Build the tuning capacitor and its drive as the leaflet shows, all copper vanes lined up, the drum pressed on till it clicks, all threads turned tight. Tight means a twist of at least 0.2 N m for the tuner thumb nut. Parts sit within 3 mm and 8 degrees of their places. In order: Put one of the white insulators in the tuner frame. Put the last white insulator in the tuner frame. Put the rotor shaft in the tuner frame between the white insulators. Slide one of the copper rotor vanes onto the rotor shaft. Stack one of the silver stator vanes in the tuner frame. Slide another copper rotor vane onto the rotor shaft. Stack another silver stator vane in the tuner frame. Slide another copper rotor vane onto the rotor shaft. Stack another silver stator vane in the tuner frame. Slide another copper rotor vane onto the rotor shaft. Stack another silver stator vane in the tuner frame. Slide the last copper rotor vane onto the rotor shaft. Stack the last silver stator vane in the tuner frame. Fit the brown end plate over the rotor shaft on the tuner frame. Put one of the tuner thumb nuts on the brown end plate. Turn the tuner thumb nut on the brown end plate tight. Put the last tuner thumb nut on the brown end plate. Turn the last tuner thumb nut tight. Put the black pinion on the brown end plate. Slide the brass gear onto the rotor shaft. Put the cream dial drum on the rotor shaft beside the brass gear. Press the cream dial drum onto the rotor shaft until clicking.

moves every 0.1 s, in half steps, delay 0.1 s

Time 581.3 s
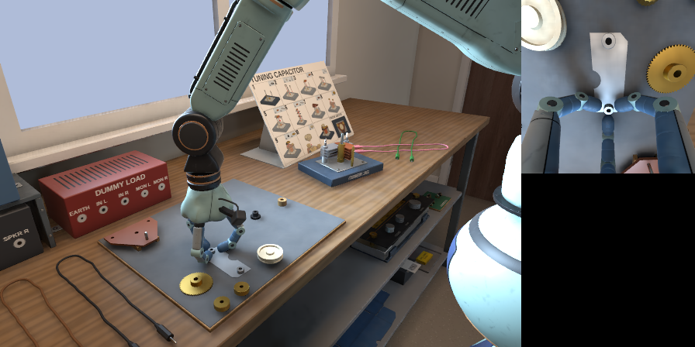C524 R473608394500600500403500474021t500482632i516509632m484509633e527480388

hold
Rt500504501i497498501m504498500
hold
Rt500504501i496498501m505497500
Rt500504501i496498501m505497500
Ri496498501m505497500
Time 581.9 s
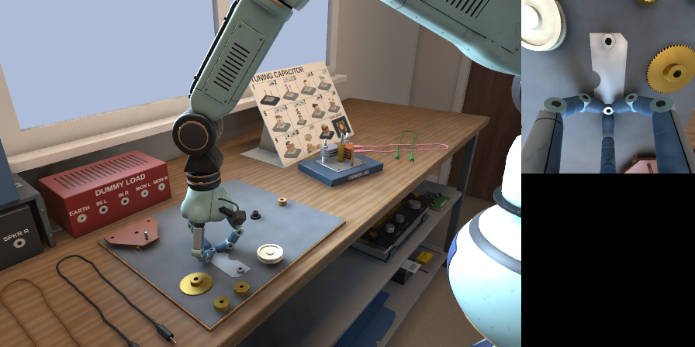C524 R473608394500600500403500474012t500486632i512507632m488507633e527480388

Rt500499500i500500501m501500499
Rt500502497i495497496m506497495
Rt500506495i490494492m511494491
Rt500510494i487493490m514492489
Rt500509495
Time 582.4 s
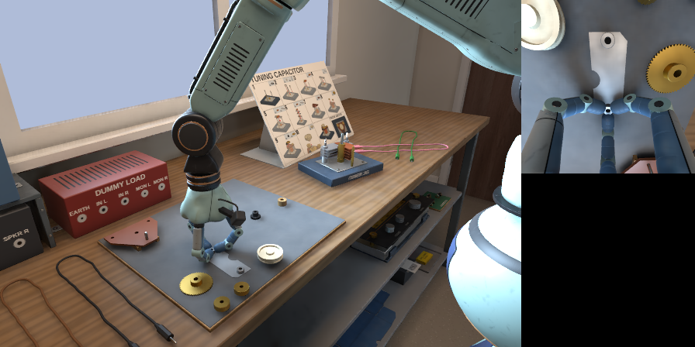C524 R472608394500600500403500474009t500488631i511506631m489506632e527480388

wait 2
R502492500
R502480502
R506464510
R516454522500502500500
R537454545500508500500
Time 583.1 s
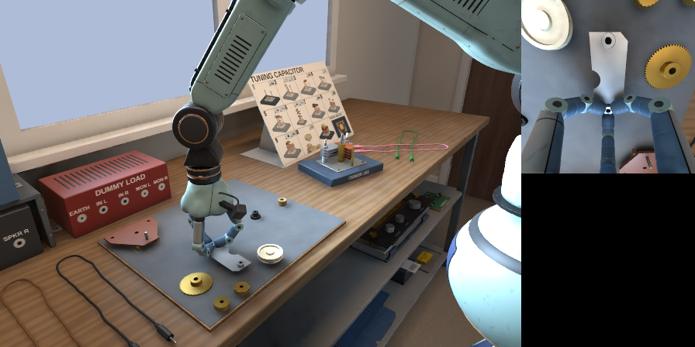C524 R473604394500600500403500474009t500488631i511506631m489506633e529477388

R555462567500512500500
R568468585500522500500
R572472593500532498500
R572474591500542498500
R574474592500550498500
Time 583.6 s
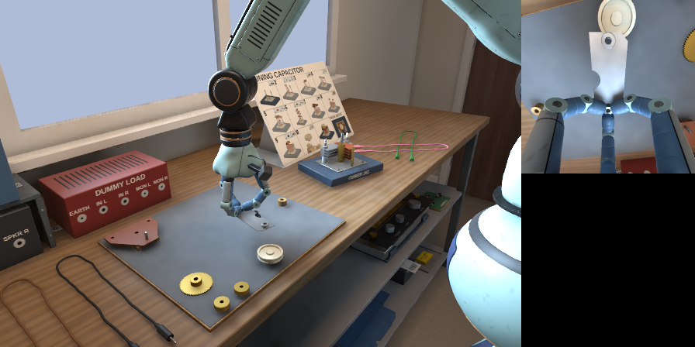C524 R488594413500600500400500491009t500488631i511506631m489506633e541466397

R574474592502554498500
R574474592502558498500
R574474592502556498500
R576476592500556498500
R574476592500558500500
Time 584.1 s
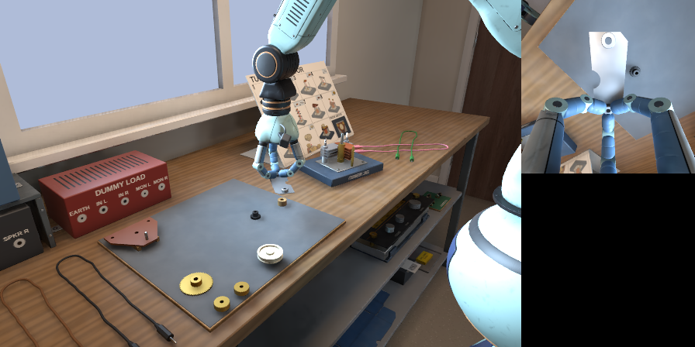C524 R509587439500600500409500541009t500488631i511506631m489506633e554459407

R572474591502556500500
R576474592502556498500
R574476592502556498500
R574480594502558498500
R576484594500556498500
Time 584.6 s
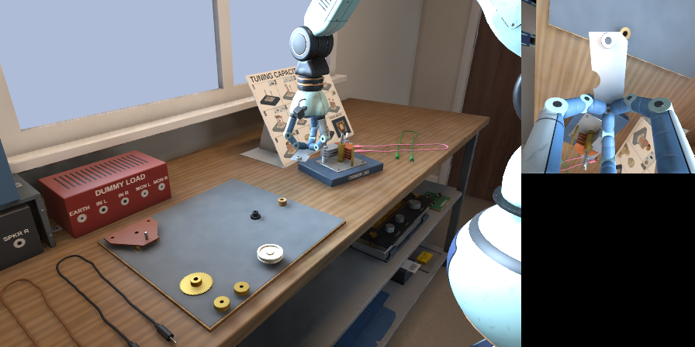C524 R529580464500600500444500583009t500488631i511506631m489506633e566457416

R578488594500552498500
R576494592502546498500
R574498592502538500500t500508495m514492488
R572502589502528500500
R562506575502518498500
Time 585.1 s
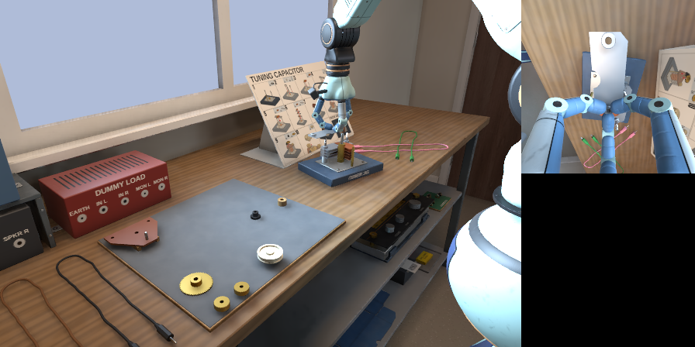C524 R550577490500600499487501599009t500488631i511506631m489506633e575461428

R547510559502510498500
R529514537
R514516516
R506512506500500500500
hold
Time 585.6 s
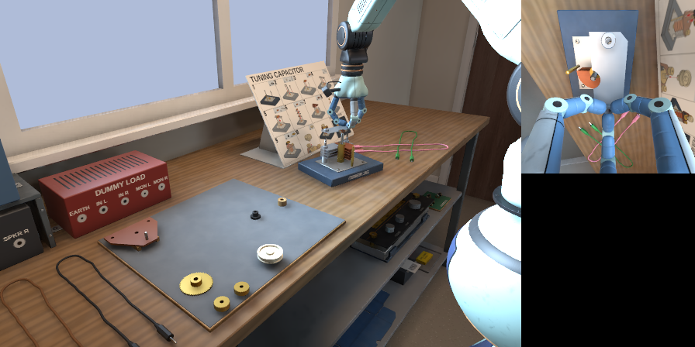C524 R561580504500600500496500600009t500488631i511506631m489506633e579468436

hold
hold
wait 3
R498500500
R496502500
R498504500
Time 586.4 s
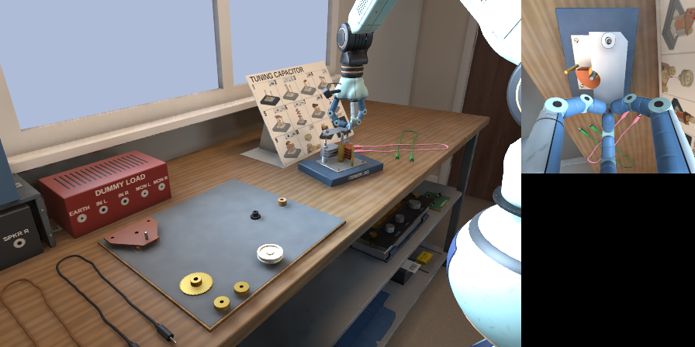C524 R561581504500600500496500600009t500488631i511506631m489506633e579468437

R500506500
R500508500
R500510500
R500512500
R500512500
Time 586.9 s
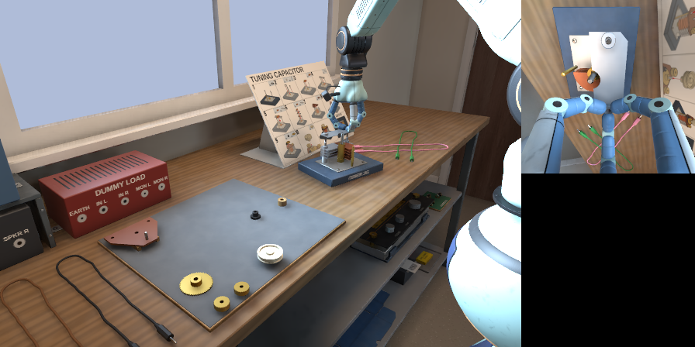C524 R561583504500600500496500600009t500488631i511506631m489506633e579469438

R500510500
R500510500
R500512500
R500512500
R500512500
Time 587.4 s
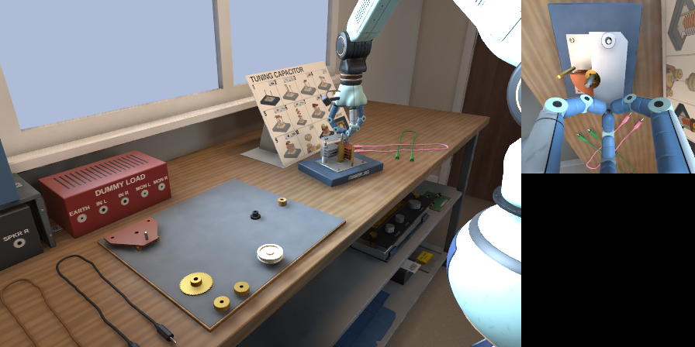C524 R561586504500600500496501600009t500488631i511506631m489506633e579471439

R500510500
R500510500
R500512500
R500512500
R500510500i487494491m514491487
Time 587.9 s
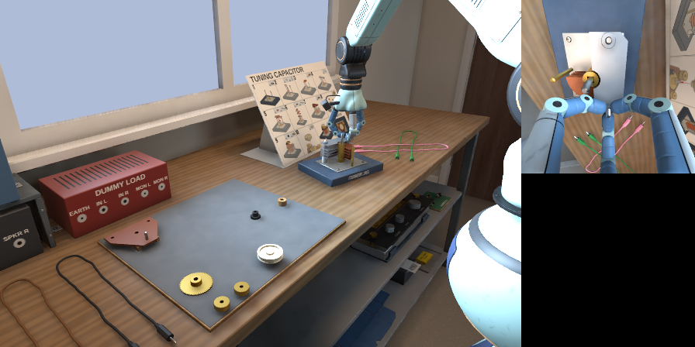C524 R561589504500600500496500600009t500488631i511506631m489506633e578472440

R500506500
hold
R500502500
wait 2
Rt500504498i493497496m508495494
R500500500t500499500i499500500m501500500
Rt500498500i502501500m498501500
Rt500496500i504502500m496502500
Rt500496500
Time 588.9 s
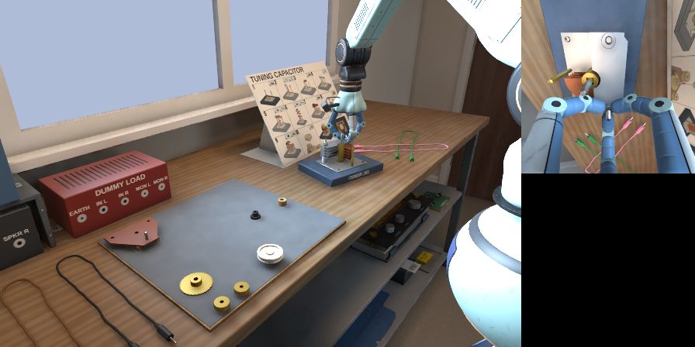C524 R561590504500600500496500600012t500486632i512507632m488507633e578473440

hold
Ri502501500
Rt500499500
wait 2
R500490500
R500476500
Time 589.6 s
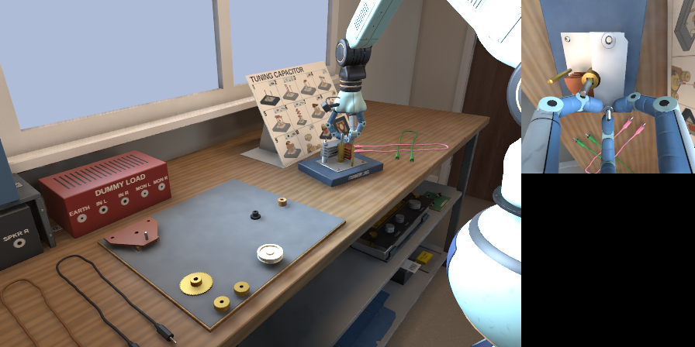C524 R561590504500600500496500600019t500483631i515508631m485508633e578473441

R500456500i500500501m499501500
R496442498t500499501i501501501
R484446486m499501500
R465464471500502500500t500499501
R441480453500506500500
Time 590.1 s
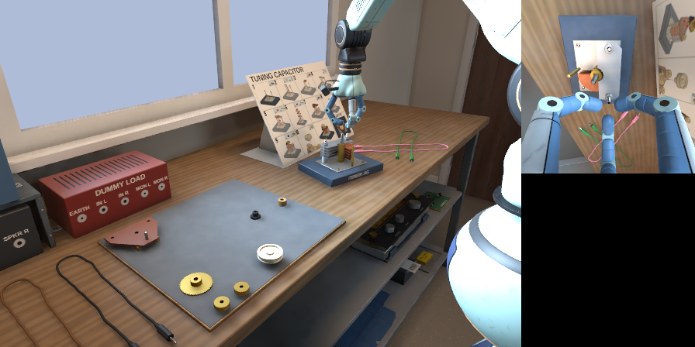C524 R558578502500600500496500600021t500482632i516509632m484509633e579467435

R425496438500510500500
R412504428500514500500
R406508422500520500500
R408510422500528500500
R408514422498532500500
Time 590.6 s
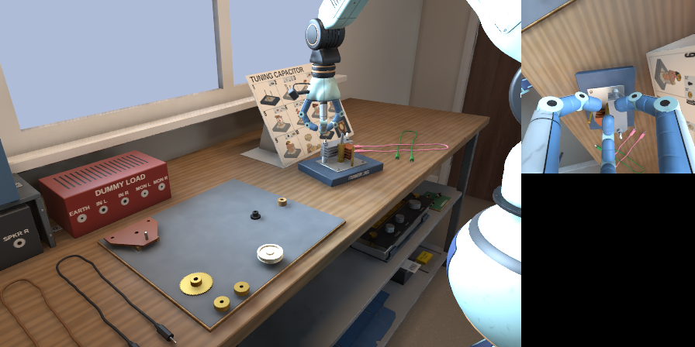C524 R536577483501600501511499599021t500481632i516509632m484509633e570462426

R408514422498534502500
R406514424500536502500
R408514424500538502500
R408516422500538502500
R406516420500538500500
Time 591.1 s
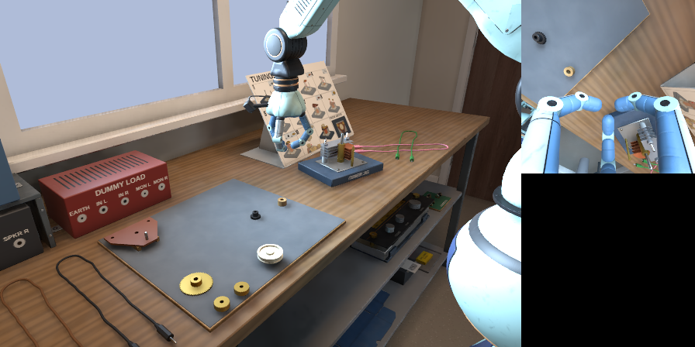C524 R511581462501600500544499590021t500481632i516509632m484509633e558462417

R408514424500536500500
R406516422498536502500
R406514420498538502500
R406514422500538502500
R408516424500536502500
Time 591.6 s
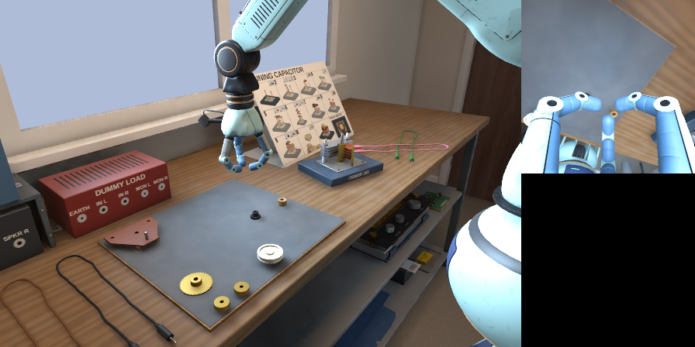C524 R485585440501600500572499569021t500481632i516509632m484509633e544468409

R406516422500536502500
R408514424500536502500
R406516420500534502500
R408516422500528502500
R408516422500522500500
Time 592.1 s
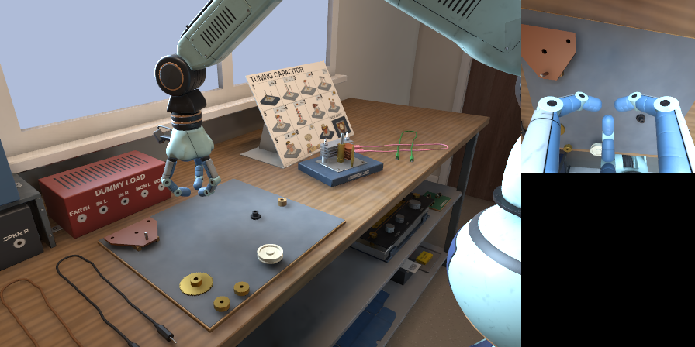C524 R460589418501600500591499542021t500481632i516509632m484509633e530479399

R412518428500516500500
R429524439500510502500
R447528455
R467526473
R486522486
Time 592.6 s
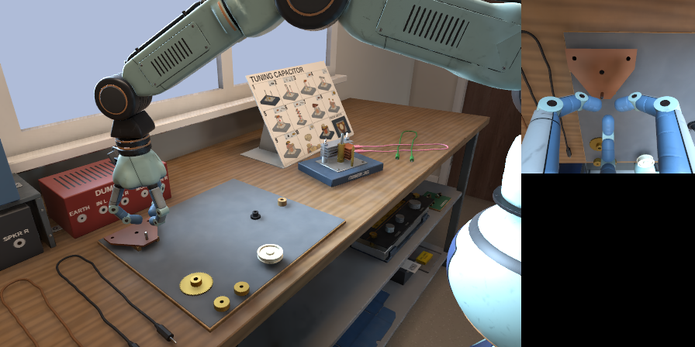C524 R440595402501600500595499532021t500481632i516509632m484509633e518497390

R496512498
hold
R500502502
R500502500500502500500
hold
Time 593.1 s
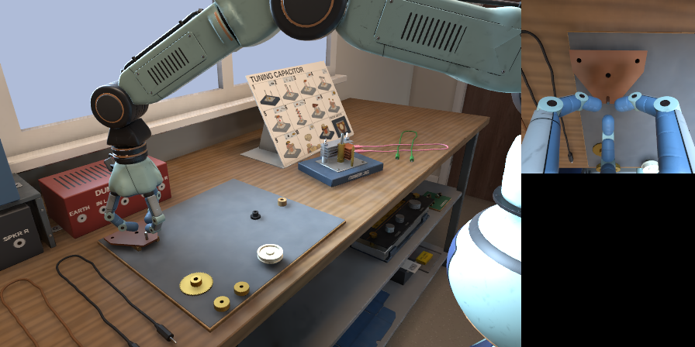C524 R439598401500600500595500532021t500481632i516509632m484509633e517501389

hold
hold
R500506500
R502514498
R502524498500502500500
R502530500
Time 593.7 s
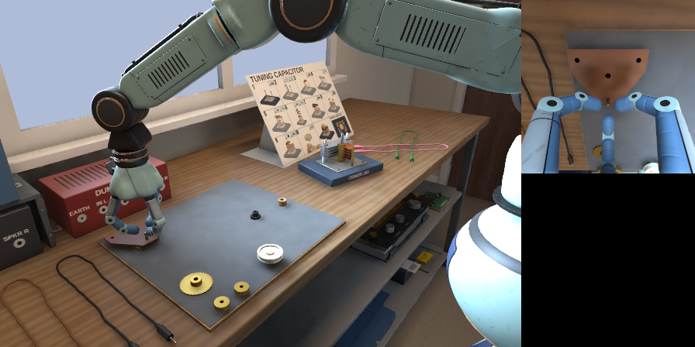C524 R439600401501600500595499531021t500481632i516509632m484509633e517501389

R500526500
R500516500
hold
R502502500
hold
